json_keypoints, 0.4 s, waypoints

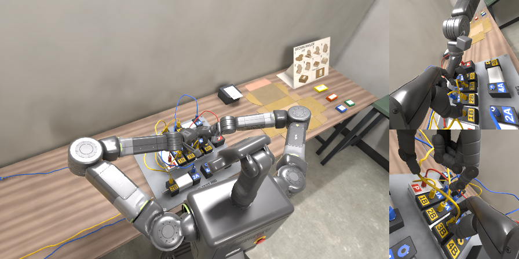R 443 -91 897, -6 14 -99, 78 62 4, 7, tips 15 35 123, 24 56 125, 6 58 125, -10 43 56, -22 42 51. L 392 -22 990, 11 -16 -98, -58 79 -19, 36, tips 15 -11 120, 15 -81 120, 6 -44 71, -10 -40 64, -22 -40 58. Base. Camera -171 291 1863, 56 -32 -76, -39 -92 10
{"right": {"points": [450.3, -107.2, 1015.3, 432.8, -99.3, 896.1, 453.5, -82.6, 897.1], "thumb": [15.4, 35.4, 123.5], "index": [24.0, 55.7, 125.0], "middle": [6.1, 58.2, 125.4], "ring": [-10.4, 42.7, 56.2], "little": [-21.8, 41.6, 50.9]}, "left": {"points": [378.4, -3.3, 1107.9, 375.3, 0.0, 984.8, 408.1, -44.3, 995.6], "thumb": [14.6, -11.3, 119.6], "index": [15.4, -81.4, 119.7], "middle": [6.2, -43.6, 70.9], "ring": [-9.9, -39.8, 64.0], "little": [-21.5, -39.7, 58.0]}, "base": [0.0, 0.0, 0.000]}

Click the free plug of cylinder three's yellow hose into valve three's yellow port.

{"right": {"points": [448.4, -108.0, 1001.4, 433.0, -99.0, 882.3, 448.6, -86.5, 882.9], "thumb": [17.3, 54.7, 116.3], "index": [21.4, 45.8, 121.2], "middle": [5.6, 45.9, 119.5], "ring": [-10.7, 43.0, 56.1], "little": [-21.4, 41.6, 50.9]}, "left": {"points": [378.6, -3.6, 1107.9, 373.1, 2.9, 984.0, 410.5, -47.7, 996.2], "thumb": [14.4, -6.5, 120.0], "index": [14.5, -87.4, 120.8], "middle": [6.2, -43.3, 74.5], "ring": [-9.9, -40.0, 66.3], "little": [-20.9, -39.5, 59.4]}, "base": [0.0, -0.1, 0.000]}
